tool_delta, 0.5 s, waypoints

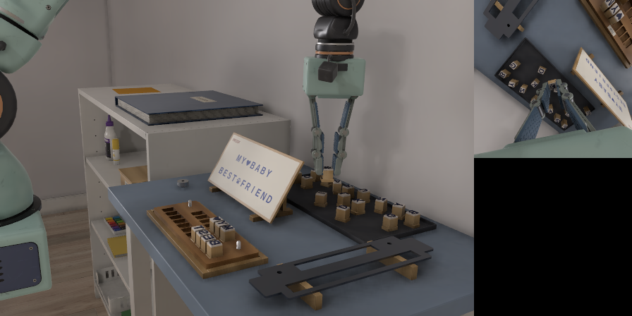R 162 232 820, 0 100 0, -100 0 3, 17. Base. Camera 333, 0 26 96, 100 0 0

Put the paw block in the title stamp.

R546583436500500477492 B500500500
